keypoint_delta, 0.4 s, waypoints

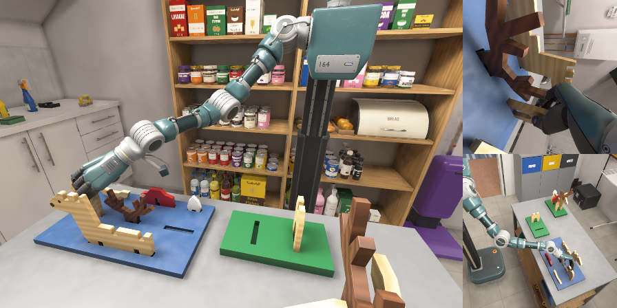R -393 333 482, -74 65 19, -23 2 -97, 10, tips 15 33 125, 21 58 126, 4 58 126, -13 53 122, -28 59 109. Base. Camera 425, 0 41 91, 100 0 0

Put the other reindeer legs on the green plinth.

R500496500497499491502499510t502516496i499495498m500495498r500500500l500496500
